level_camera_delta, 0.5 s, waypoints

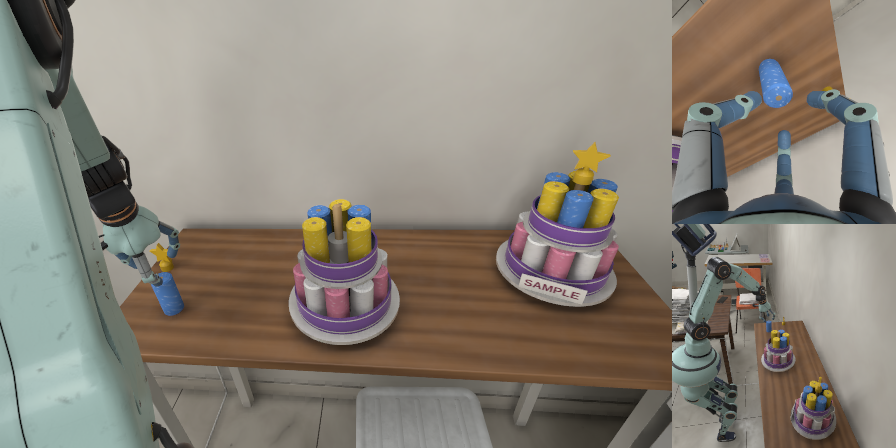R -387 433 549, -7 96 28, -38 -29 88, 59, tips 0 -37 147, 33 19 147, -32 19 147. Base. Camera 559, -4 55 84, 100 7 0

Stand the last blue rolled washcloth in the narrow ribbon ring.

R500530498500500500499t500501500i499500500m501499500 B500500500
